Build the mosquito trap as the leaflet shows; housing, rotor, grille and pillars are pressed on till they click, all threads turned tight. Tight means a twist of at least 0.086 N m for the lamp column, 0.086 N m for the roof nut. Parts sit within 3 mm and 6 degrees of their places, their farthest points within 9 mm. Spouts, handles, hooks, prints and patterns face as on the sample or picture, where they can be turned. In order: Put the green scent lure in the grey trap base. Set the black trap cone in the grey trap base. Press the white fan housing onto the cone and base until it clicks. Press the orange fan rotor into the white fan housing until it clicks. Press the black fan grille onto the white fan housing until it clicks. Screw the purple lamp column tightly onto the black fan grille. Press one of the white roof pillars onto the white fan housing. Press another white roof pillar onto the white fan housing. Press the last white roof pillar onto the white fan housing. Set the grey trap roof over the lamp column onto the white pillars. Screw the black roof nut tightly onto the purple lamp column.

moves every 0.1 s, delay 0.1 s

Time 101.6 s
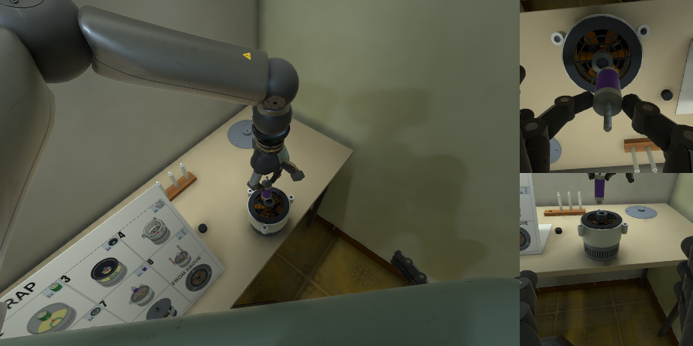C555 R567639277436523573573489567126t500425645i523574647m500574647r477574647e568592171 L507635339499600499426499433023t500523644i523422645m500482646r477422645e444532319

hold
hold
hold
hold
hold
hold
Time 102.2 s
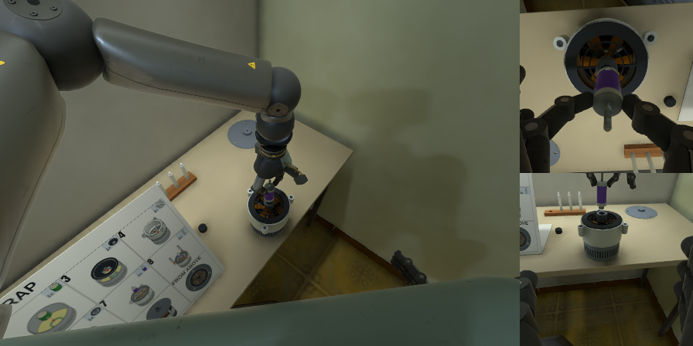C555 R567639277436523573573489567126t500425645i523574647m500574647r477574647e568592171 L508636339500600500427500432023t500523644i523422645m500482646r477422645e444533319

L498499499
hold
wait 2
L500504498502500500500
L500510498503500500500
L500510498
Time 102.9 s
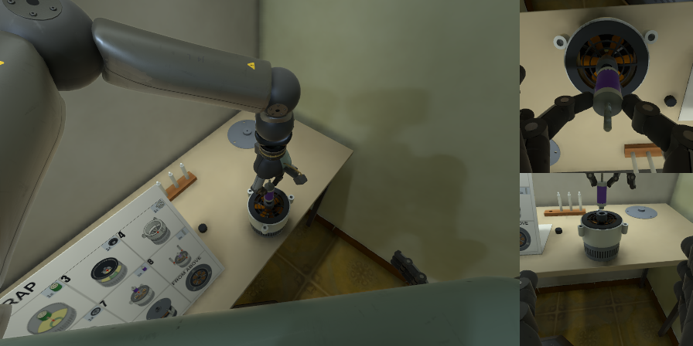C555 R567639277436523573573489567126t500425645i523574647m500574647r477574647e568592171 L508638339500600502427501432023t500523644i523422645m500482646r477422645e444534320

L499507499
L499506498
L499506498
hold
hold
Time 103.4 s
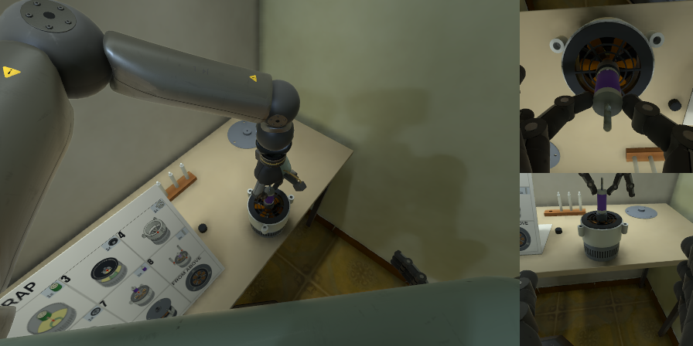C555 R567639277436523573573489567126t500425645i523574647m500574647r477574647e568592171 L508642339500600502427502432023t500523644i523422645m500482646r477422645e445536320

L499501499500513500500t500489496m500518493
L499501499500528500500t500488496m500520492e505491498
L498501498501542500500
L498501498500552500500
L498501498500557500500e506485496
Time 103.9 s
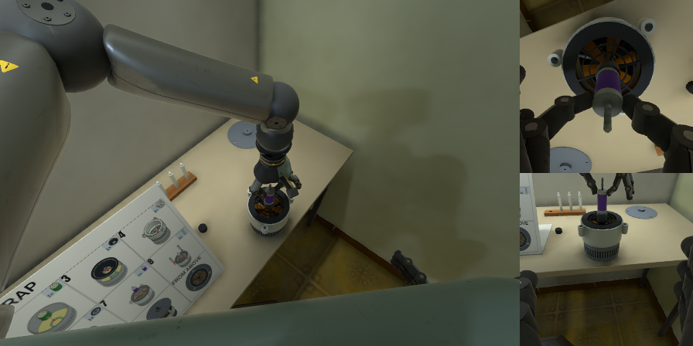C554 R567639277436523573573489567126t500425645i523574647m500574647r477574647e568593172 L508642339501600502401501484023t500522644i523422645m500482646r477422645e446532319

L498501499500558499500
L498501499500559499500e509482494
L498501499500558500500
L498501499500558500500
L498501499500558500500e513485493
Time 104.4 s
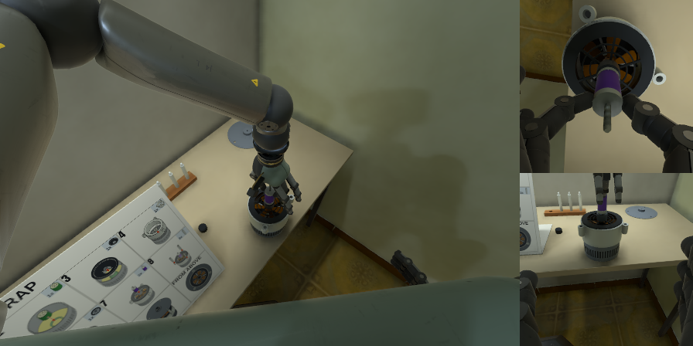C554 R567639277436523573573489567126t500425645i523574647m500574647r477574647e568593172 L508642339502600500439501579023t500522644i523422645m500482646r477422645e451523316

L498501499500557499500e508492496
L498501499500557499500e502501500
L498501499500555500500e499505502
L499501499500555500500e501505502
L499501499500557500500e502505502
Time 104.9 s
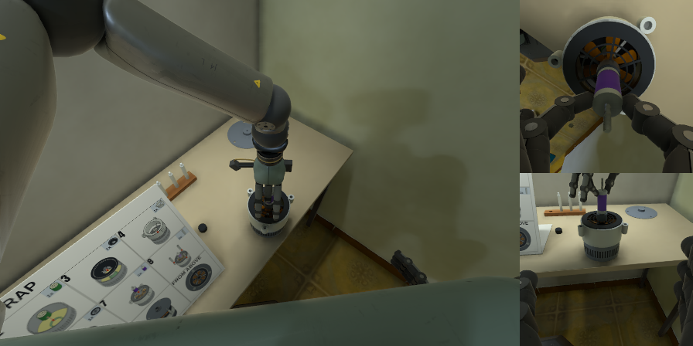C555 R567639277436523573573489567126t500425645i523574647m500574647r477574647e568592171 L507642339501600498528501596023t500522644i523422645m500482646r477422645e453521315

L499501499500557500500e501506502
L499501499500557500500e500507502
L499501499499558500500e500506502
L499501499499558499500e500508503
L499501499500558499500e500506502
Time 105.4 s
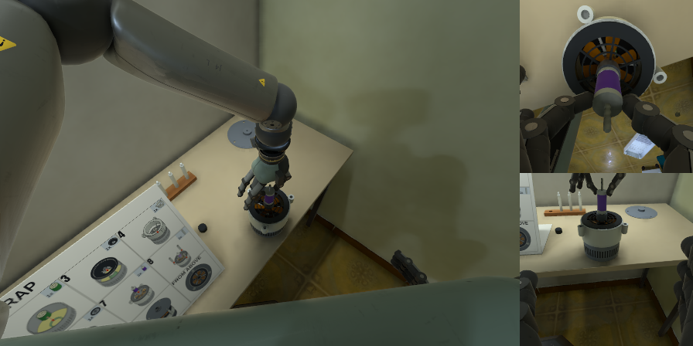C555 R567639277436523573573489567126t500425645i523574647m500574647r477574647e568592171 L507642339499600498598502521023t500523644i523422645m500482646r477422645e453524316

L499501498500558500500e499506502
L499501498500558500500e500506502
L499501499500559500500e499505502
L499501498500557500500
L499501498500549500500
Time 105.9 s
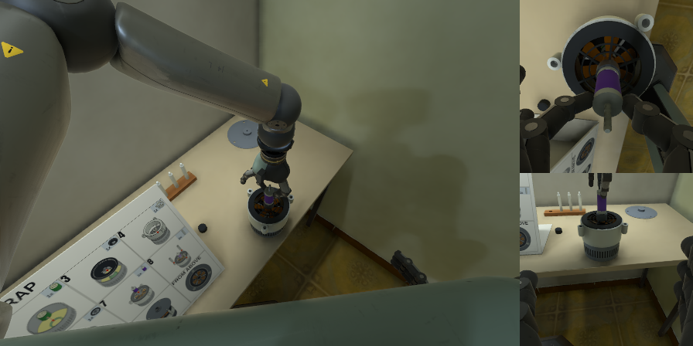C555 R567639277436523573573489567126t500425645i523574647m500574647r477574647e568592171 L508642339497600500564502423023t500523644i523422645m500482646r477422645e454525316

L499501498500538500500t500489497m500517494
L498500498500523500500t500495499m500507498
L498499499500509500500t500501500m500500501
Lm500499500
L498500499500499500500t500501500
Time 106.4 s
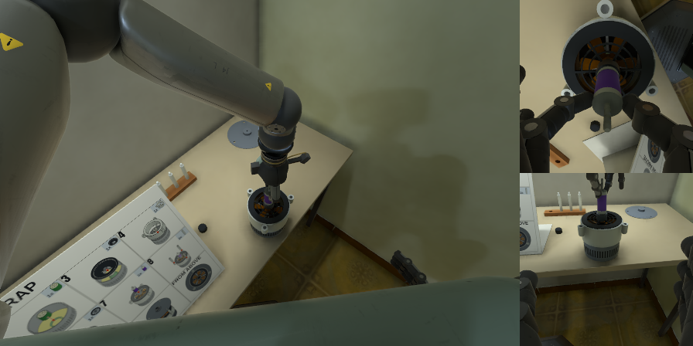C555 R567639277436523573573489567126t500425645i523574647m500574647r477574647e568593171 L508642339497600501522502402026t500524644i523422645m500481647r477422645e456522315

L498500499500489500500t500501500m500499499
L499500499500476499500t500502500m500498500
L498500499500461500500t500503500m500497500
L498499499500449500500t500503500
L499499498500443500500i500490495m500496500r500490495
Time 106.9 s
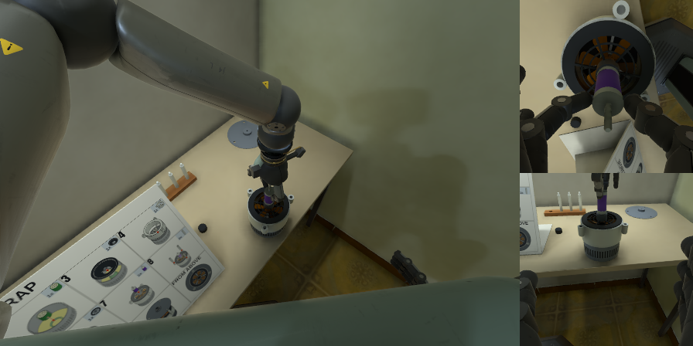C555 R567639277436523573573489567126t500425645i523574647m500574647r477574647e568592171 L507642339497600500562502422030t500526644i523422645m500478646r477422645e452527317

L499499498500441500500t500501500i500486492r500486492
L499499498501441500500i500486492m500497500r500486492
L499499498501441500500i500487491r500487491
L499499498500442500500i500489492r500490493
L499500499500441500500i500491493r500492494
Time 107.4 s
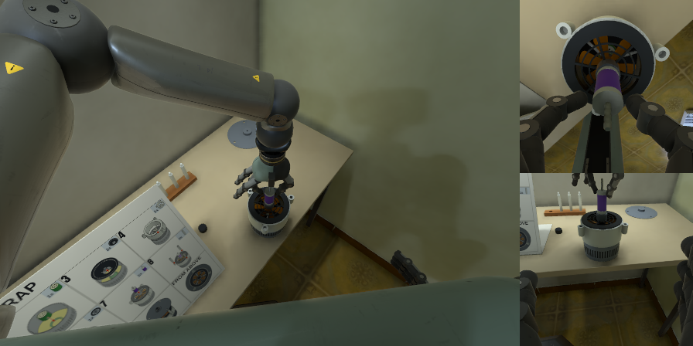C555 R567639277436523573573489567126t500425645i523574647m500574647r477574647e568592171 L507642339499600498598501521035t500528644i523406635m500474646r477406635e445537320

L499500499500442501500i500494495r500495496
L499499498500442501500r500496497
L500499498501442501500e496507501
L500499498501443501500e500502500
L500499499500442500500e499499500
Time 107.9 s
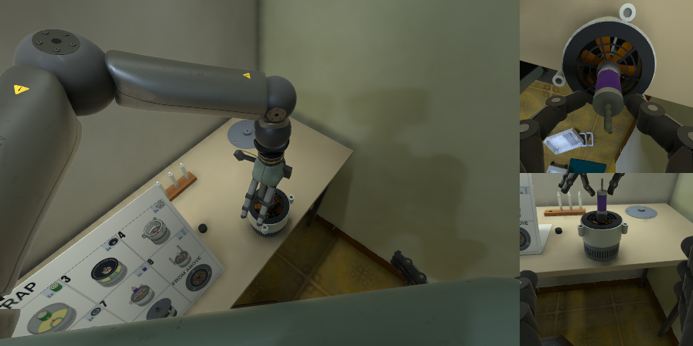C555 R567639277436523573573489567126t500425645i523574647m500574647r477574647e568592171 L508642338500600499515501599036t500528644i523398629m500474646r477398629e442544321

L499500499500442500500e499500500
L499499499500441501500e500498500
L499499498500441501500e501499500
L499499499500442500500e502496499
L500500499500442500500e503495499
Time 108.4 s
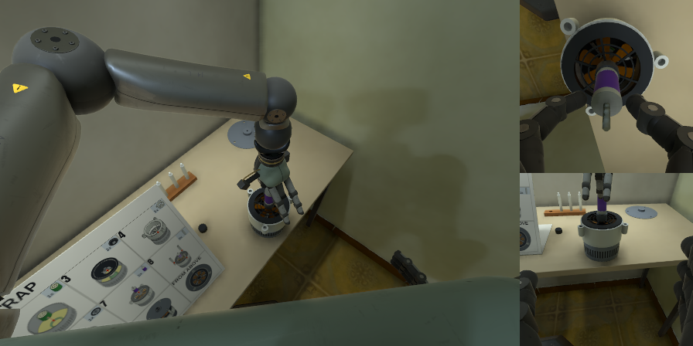C555 R567639277436523573573489567126t500425645i523574647m500574647r477574647e568593171 L508642338501600500425500566036t500528644i523398629m500474646r477398629e442543321

L499499499500441501500e503499500
L499498499500442501500e503498500
L499500499500441500500e502500500
L499500499500442500500e500500500
L499499499500442500500e501499500
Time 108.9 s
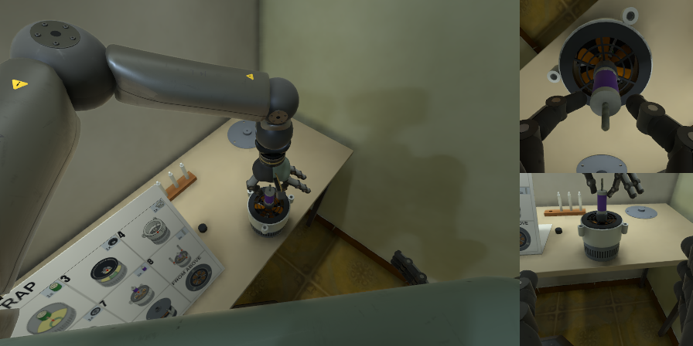C555 R567639277436523573573489567126t500425645i523574647m500574647r477574647e568592171 L508642339500600500407500462036t500528644i523398629m500474646r477398629e443542321

L499499499500443500500m500501500e500500500
L499499499500450500500t500497500m500504500
L499499499500462500500t500496500m500505500
L499499498500477500500
Lt500496500m500504500
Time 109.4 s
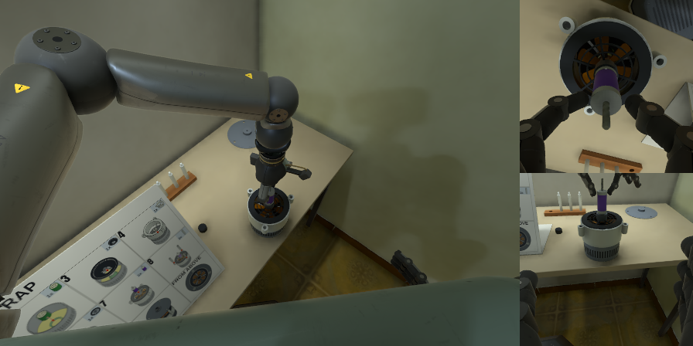C555 R567639277436523573573489567126t500425645i523574647m500574647r477574647e568592171 L508642339500600500471500404030t500525644i523398629m500478646r477398629e442545321

Lt500496500m500501500
Lm500499500
Lt500496501
Lt500498499i500500501m500507498
L499500499500505500500t500493498i500504503m500517495r500505504
L499500500500517500500t500488495i500506505m500525490r500506505e503492499
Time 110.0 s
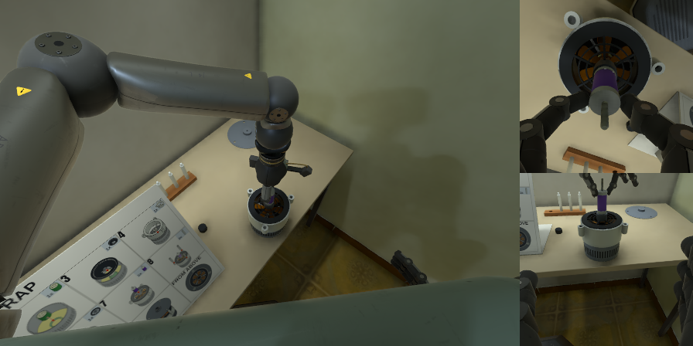C555 R567639277436523573573489567126t500425645i523574647m500574647r477574647e568592171 L508642339500600500473500404025t500521645i523397629m500478646r477398629e442545321

L499500499500532500500t500486495i500509507m500525490r500506505
L499500498500545499500t500485494i500506505r500506505
L499500499500554499500i500503502r500506505e504484498
L498500499500557500500i500501501r500507505
L498500499500558500500i500501501r500507505
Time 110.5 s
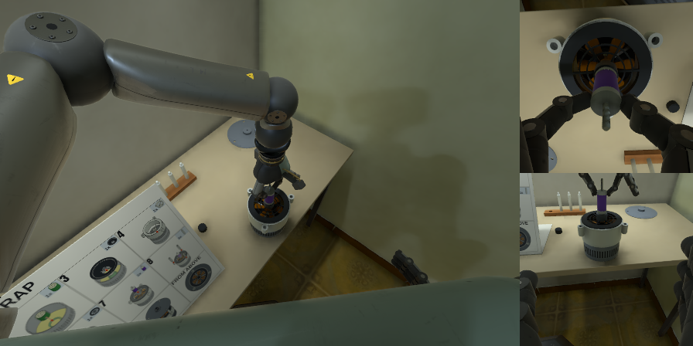C555 R567638277436523573573489567126t500425645i523574647m500574647r477574647e568592171 L508642339500600500414500449023t500521644i523410639m500480646r477406637e445537320

L499500499500558499500i500503502r500504503
L498500499500557499500i500502501r500504502e509482496
L498500499500557500500r500501501
L499500499500558500500
L499500499500558500500r500502501
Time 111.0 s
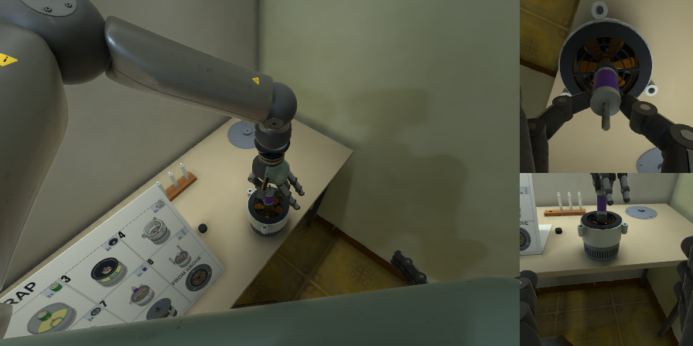C555 R567639277436523573573489567126t500425645i523574647m500574647r477574647e568593171 L508642339500600500415500553022t500520644i523415643m500480646r477413641e450528318

L498500499500557499500r500501500e512483493
L498500499500557499500
L499500499500558500500r500502501e507492496
L499500499500557500500r500504502e502500500
L499500499500557499500e498503502
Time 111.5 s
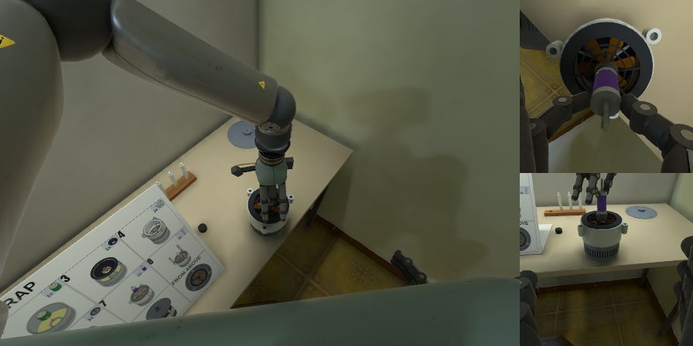C554 R567639277436523573573489567126t500425645i523574647m500574647r477574647e568592172 L507642339499600500508500600022t500521644i523416643m500480646r477414642e454522316

L499500500500558499500e499501501
L499500499500558499500r500503502e501500500
L499500499501558499500e500501500
L499500499501558500500e500501500
L499500499500557500500r500500499e501501500
